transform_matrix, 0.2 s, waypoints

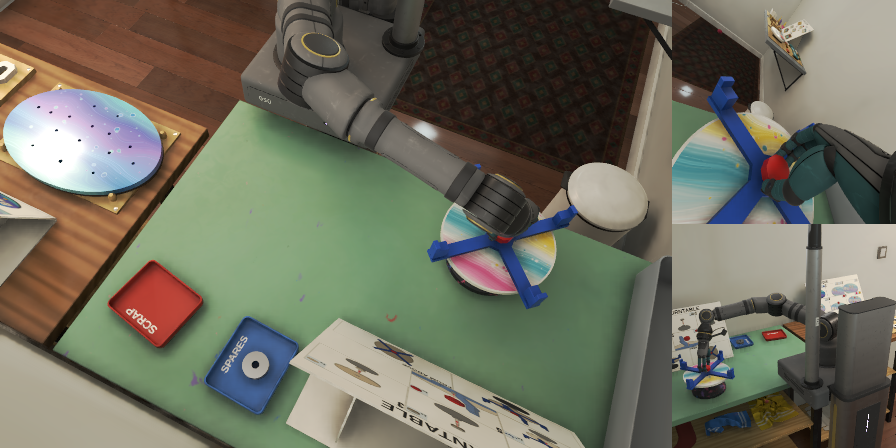R 278 477 114, 1 0 -100, -80 61 -1, 28, tips 15 19 104, 19 60 105, 4 58 105. Base. Camera 759 361 851, -44 -18 -88, -42 91 3
matrix: -0.605 -0.796 0.012 0.278 -0.796 0.605 -0.003 0.477 -0.005 -0.011 -1.000 0.114; gripper: 0.028; thumb: 0.015 0.019 0.104; index: 0.019 0.060 0.105; middle: 0.004 0.058 0.105
base: 0.000 0.000 0.000

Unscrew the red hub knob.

matrix: -0.619 -0.785 0.003 0.279 -0.785 0.619 -0.003 0.477 0.001 -0.004 -1.000 0.116; gripper: 0.013; thumb: 0.014 0.034 0.100; index: 0.018 0.050 0.103; middle: 0.004 0.054 0.104
